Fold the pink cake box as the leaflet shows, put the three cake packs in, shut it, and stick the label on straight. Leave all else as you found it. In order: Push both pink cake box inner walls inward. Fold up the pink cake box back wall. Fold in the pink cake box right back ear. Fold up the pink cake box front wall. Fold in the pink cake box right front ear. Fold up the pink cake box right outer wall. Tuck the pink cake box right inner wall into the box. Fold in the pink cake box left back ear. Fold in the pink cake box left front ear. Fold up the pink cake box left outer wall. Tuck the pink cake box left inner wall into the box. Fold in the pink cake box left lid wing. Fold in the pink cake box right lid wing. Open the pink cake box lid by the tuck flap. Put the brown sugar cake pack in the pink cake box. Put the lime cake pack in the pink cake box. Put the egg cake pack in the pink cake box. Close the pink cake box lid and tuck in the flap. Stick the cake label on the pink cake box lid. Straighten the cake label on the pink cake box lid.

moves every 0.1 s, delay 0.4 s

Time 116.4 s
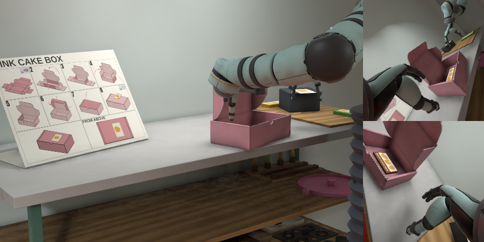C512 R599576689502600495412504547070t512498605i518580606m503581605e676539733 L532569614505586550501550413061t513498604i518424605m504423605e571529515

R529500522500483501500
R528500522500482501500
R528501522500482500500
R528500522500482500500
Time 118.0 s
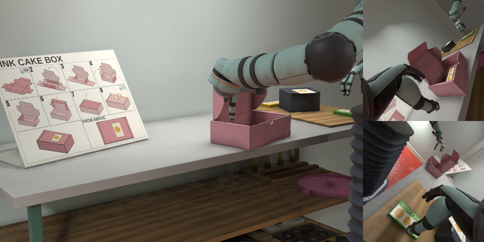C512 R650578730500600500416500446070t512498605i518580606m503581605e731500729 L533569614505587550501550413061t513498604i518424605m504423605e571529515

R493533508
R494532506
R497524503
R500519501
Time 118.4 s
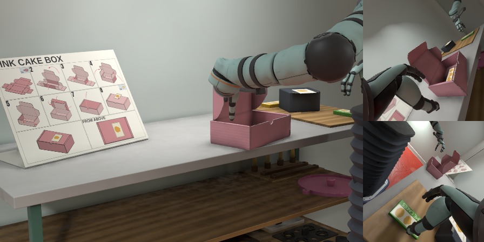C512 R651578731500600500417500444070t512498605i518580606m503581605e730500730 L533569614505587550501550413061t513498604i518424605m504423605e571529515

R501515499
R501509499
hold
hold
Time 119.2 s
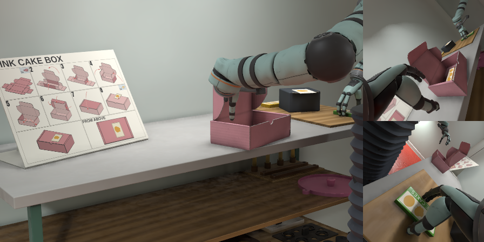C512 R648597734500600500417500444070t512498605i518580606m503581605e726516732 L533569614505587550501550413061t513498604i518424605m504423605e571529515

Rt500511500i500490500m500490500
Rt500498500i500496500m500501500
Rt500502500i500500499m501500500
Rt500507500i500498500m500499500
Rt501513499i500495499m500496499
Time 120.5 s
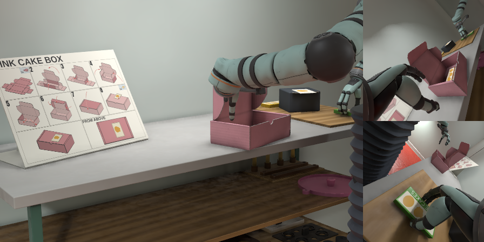C512 R648594734500600500417500444048t513509605i518569605m504569605e727515732 L533569614505587550501550413061t513498604i518424605m504423605e571529515

hold
R501499500
R499498497500501500500
R488496488500508499500
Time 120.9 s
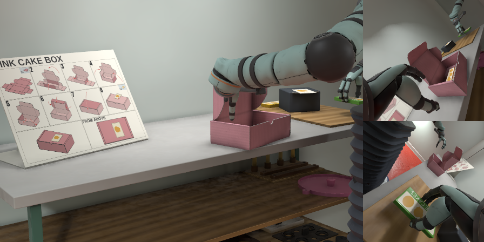C512 R648584733500600500417500444047t513509605i518569606m504569605e728507731 L533569614505587550501550413061t513498604i518424605m504423605e571529515

R476495478500515499500
R470493474500517499500
R469492473500517499500
R470493473500518499500
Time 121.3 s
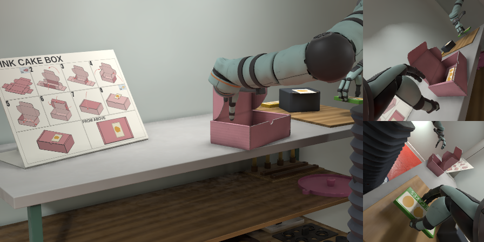C512 R648584733500600500417500445047t513509605i518569606m504569605e728507731 L533569614505587550501550413061t513498604i518424605m504423605e571529515

R470493473500518500500
R470493473500518500500
R470493473500518499500
R470492474500518500500
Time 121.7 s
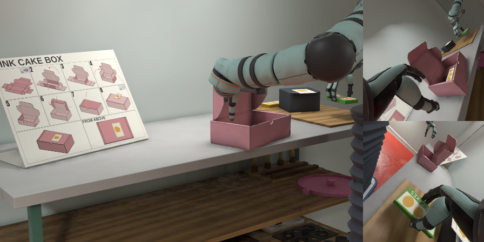C512 R635582723503600500406502467047t513509605i518569606m504569605e723510734 L533569614505587550501550413061t513498604i518424605m504423605e571529515

R469492474500519500500
R468493472500519500500
R468493470500518500500
R466493467499517501500
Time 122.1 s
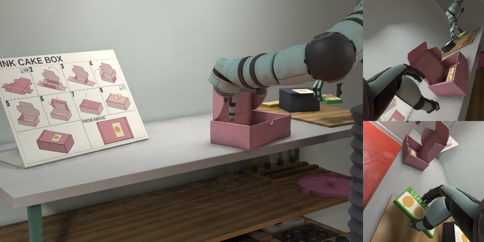C512 R621579711504600499400504494047t513509605i518569606m504569605e711520738 L533569614505587550501550413061t513498604i518424605m504423605e571529515

R465494465499516501500
R466495464498515502500
R467496464498512504500
R468498463497509505500
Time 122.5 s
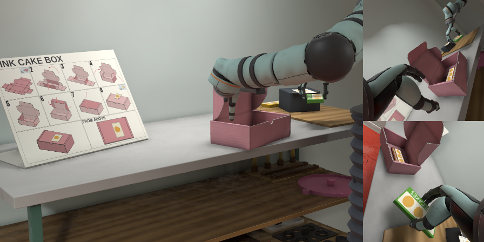C512 R606577699504600497403505522047t513509605i518569606m504569605e689532738 L532569614505587550501550413061t513498604i518424605m504423605e571529515

R469499462497506506500e460510473
R470500461497504507500e465510472
R469501462496503508500e469511469
R467504464497504506500e470509466
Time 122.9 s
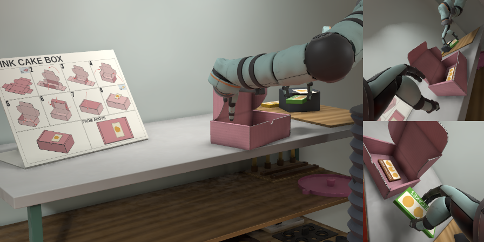C512 R590575683500600494410503543047t513509605i518569606m504569605e663539729 L532570614505587550501550413061t513498604i518424605m504423605e571529515

R465507468499506503500e469504463
R465512480502508498500
R466517492505510493500
R471524500506510492500
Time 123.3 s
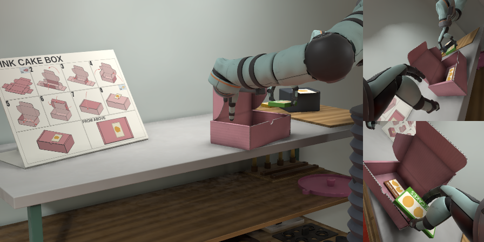C512 R575576666490599490413496550047t513509605i518569606m504569605e646543716 L532570614505587550501550413061t513498604i518424605m504423605e571529515

R477530504505508493500
R488528505503505496500
R497522504t500508500i499495500m500496500
R501512503t500503500i500498500m500499500
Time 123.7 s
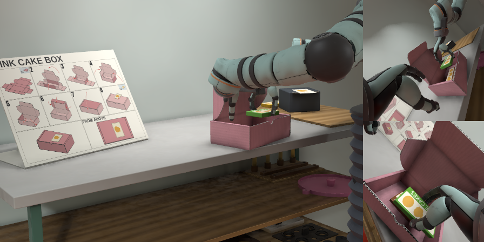C512 R558581656493600495420498560047t513509605i518569606m504569605e632543699 L532570614505587550501550413061t513498604i518424605m504423605e571529515

Rt500499500i500501500m500501500
Rt500499500m500502500
Rt500498500i500502500m500502500
Rt500498500i500503500m500503500
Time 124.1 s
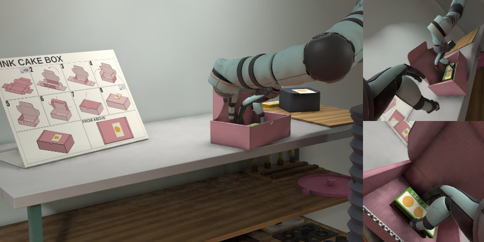C512 R552594657500600500425500566048t513509605i518569606m504569605e628544689 L532570614505587550501550413061t513498604i518424605m504423605e571529515

Rt500495500i500506500m500506500
Rt500494500i500507500m500507500
hold
Rm500503500
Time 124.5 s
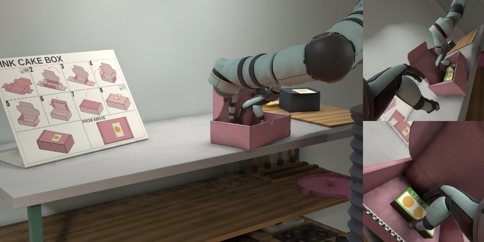C512 R552595657500600500425500566051t512507605i518570606m503570605e628544689 L532569614505587550501550413061t513498604i518424605m504423605e571529515

hold
hold
R502495500
R504477499499499501500e498493507
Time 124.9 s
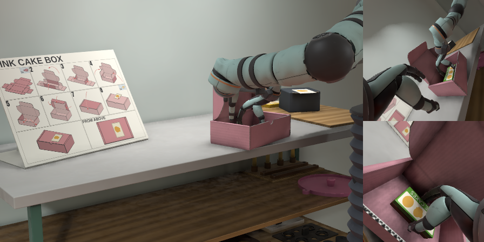C512 R552595657500600500425500566063t512501605i518577606m503577605e628544689 L532569614505587550501550413061t513498604i518424605m504423605e571529515

R508459497498498502500t500498500i500503500m500503500e498489513
R519461495497494506500
R530472495495491509500t500498500m500502500
R538480502494491508500
R542486511495493505500
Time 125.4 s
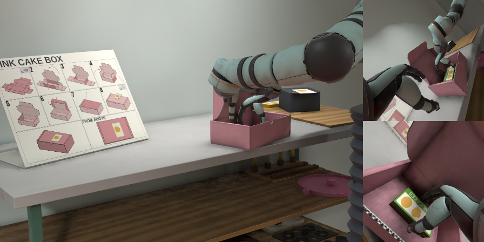C512 R552593657500600500425500566065t512500605i518578606m503578605e628543691 L532570614505587550501550413061t513498604i518424605m504423605e571529515

R540492523497497500500e530503534
R537496533500500495500e528497532
R535498538502502492500e527495529
R533500541503503491500e527493526
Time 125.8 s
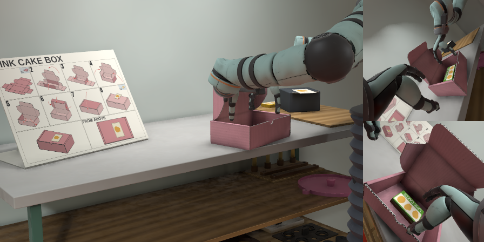C512 R563577656488599492418495557070t512498605i518581606m503581605e636545703 L532569614505586550501550413061t513498604i518424605m504423605e571529515

R530499543503504492500e528490525
R526498545503505493500
R521496548503505494500
R517495550502505496500
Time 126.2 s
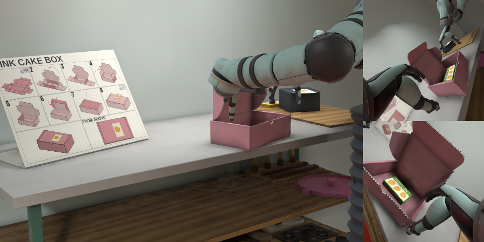C512 R580575669492599491417499556070t512498605i518581606m503581605e649545718 L532569614505586550501550413061t513498604i518424605m504423605e571529515

R512494550502506498500
R508493551502506499500
R505492551502506500500
R504492551502506501500
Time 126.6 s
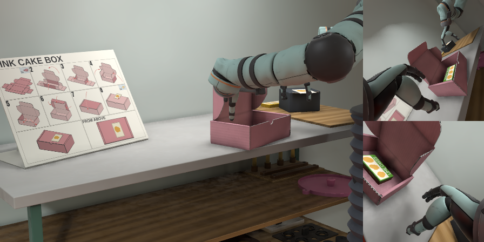C512 R592575689502600495421505561070t512498605i518581606m503581605e663540728 L532569614505586550501550413061t513498604i518424605m504423605e571529515

R503492551502506501500
R502492551502506501500
R501493551501506502500
R500494552501506502500
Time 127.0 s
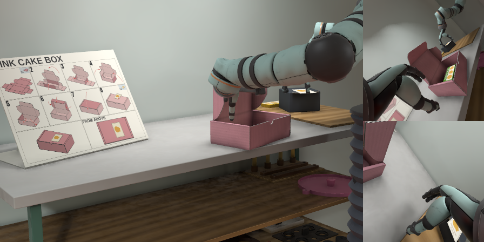C512 R595573709503600496426505567070t512498605i518581606m503581605e676534735 L532569614505587550501550413061t513498604i518424605m504423605e571529515

R499496551501505501500
R499497551501505501500
R497498551501505501500
R496499551501504501500
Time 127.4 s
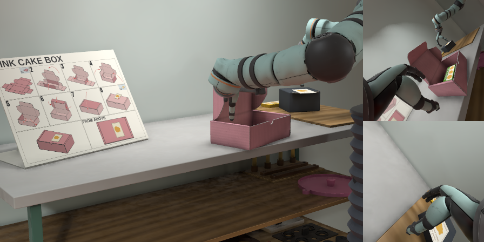C512 R596570735501600498433502574070t512498605i518581606m503581605e683530738 L532569614505587550501550413061t513498604i518424605m504423605e571529515

R495500551501504501500
R494501550502504501500
R493501550502504500500
R494501546501503500500
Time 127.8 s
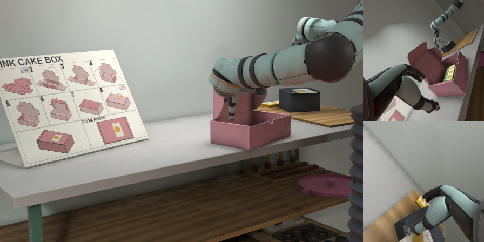C512 R595569758501600498439502579070t512498605i518581606m503581605e684528738 L532569614505587550501550413061t513498604i518424605m504423605e571529515

R497500527501502501500
R500499508
R501498500
hold
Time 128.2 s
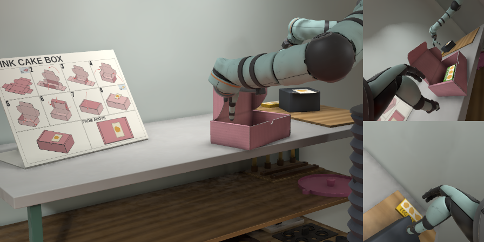C512 R592570781501600499444501583070t512498605i518581606m503581605e676527737 L533569614505587550501550413061t513498604i518424605m504423605e571529515

hold
hold
R500499500
R500499500
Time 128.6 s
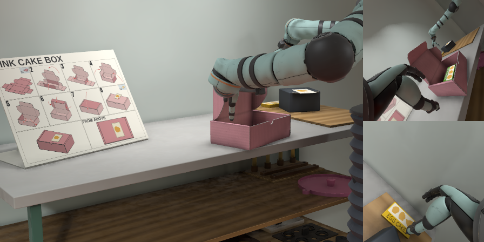C512 R591570789500600499445500584070t512498605i518581606m503581605e671526737 L532569614505587550501550413061t513498604i518424605m504423605e571529515

hold
hold
R508515504t500502500i500498500m500498500
R513532508i500499500m500499500
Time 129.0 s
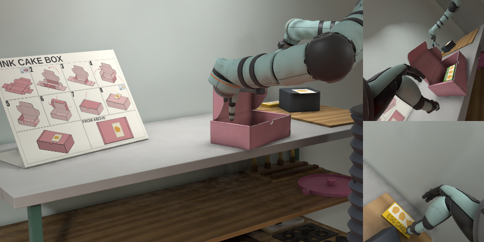C512 R591570789500600500445500584070t512498605i518581606m503581605e671526737 L532569614505587550501550413061t513498604i518424605m504423605e571529515

R510539505t500507501i500496501m500497500
R505539501t501500500i500501500m500499500
R502531500t500505500i500497500m500498500
R501523499t500498499i500501499m500501500
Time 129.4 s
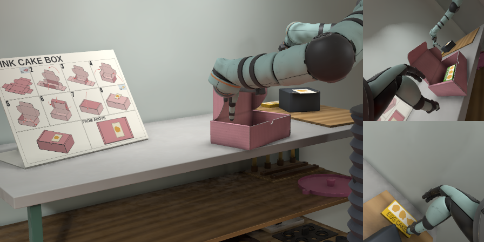C512 R593575790500600500446500584069t512499605i518580606m503580605e672527736 L532569614505587550501550413061t513498604i518424605m504423605e571529515

R501518499t500501500m500499500
R501515500t500497500i500501500m500501500
R501508500t500498500
hold
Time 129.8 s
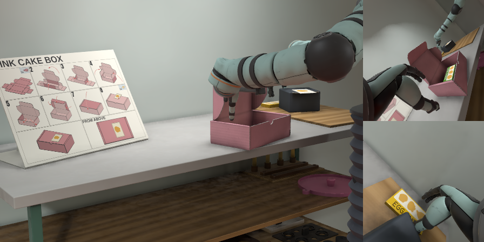C512 R594591791500600499445500584063t513503605i518578606m503578605e670534734 L532569614505587550501550413061t513498604i518424605m504423605e571529515

hold
Rt500501500i500499500m500497500
Rt500507500i500493500m500492500
Rt500511500i500490500m500488500
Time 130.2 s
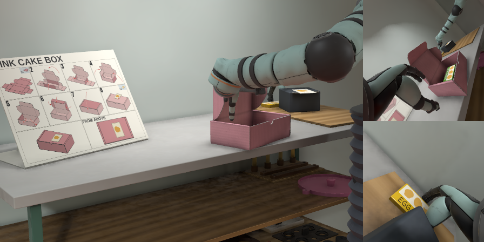C512 R594597791500600500445500584066t513501605i518579606m503579605e668537732 L532569614505587550501550413061t513498604i518424605m504423605e571529515

Rt500511500i500490500m500488500
Rt500510500i500490500m500495500
Rt500501500i500501500m500500499
Rt500507499i500499499m500498499
Rt501513499i500495499m500496499
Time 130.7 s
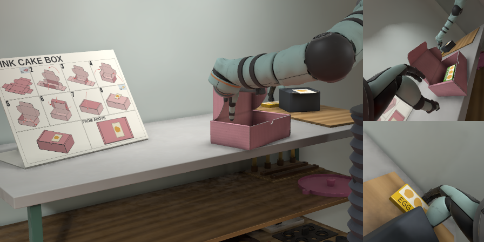C512 R594597791500600500445500584055t513505605i518573606m503572605e668537732 L532569614505587550501550413061t513498604i518424605m504423605e571529515

R501497499t501514498i500493499
R501487499t501515498i499490499m500491499
R502476499
R502469499t500515498i500490499
R501464500e505483508
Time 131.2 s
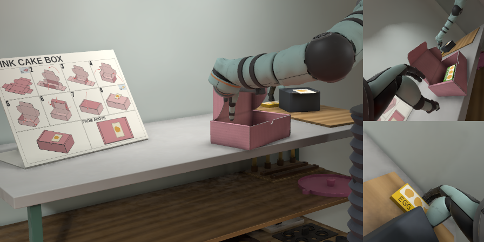C512 R594597791500600500445500584048t513509605i518570605m503570605e668537732 L532569614505587550501550413061t513498604i518424605m504423605e571529515

R501460500
R501462499
R501476499
hold
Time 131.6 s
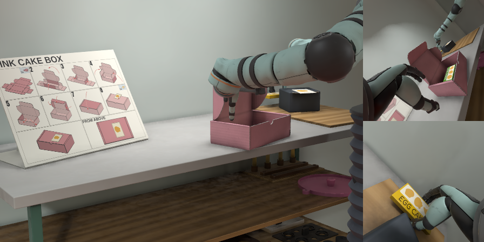C512 R594586791500600500446500584047t513509604i518569605m503569605e671534734 L533569614505587550501550413061t513498604i518424605m504423605e571529515

R501498500
hold
hold
R501498499
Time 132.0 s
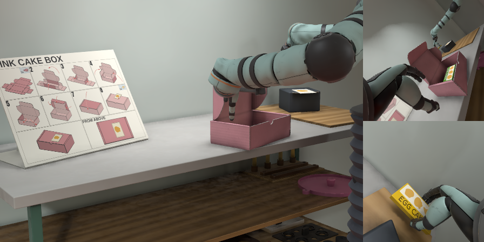C512 R594574791500600500446500584047t513509604i518569605m503569605e674528737 L533569614505587550501550413061t513498604i518424605m504423605e571529515

hold
R502497499
hold
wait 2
R507490482500499500500
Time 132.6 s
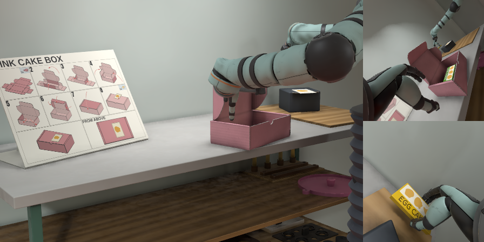C512 R594574791500600500445500584047t513509604i518569605m503569605e673527737 L532569614505587550501550413061t513498604i518424605m504423605e571529515

R512482464500498499500
R510487454499497499500
R505496449499496499500
R502500447499495499500
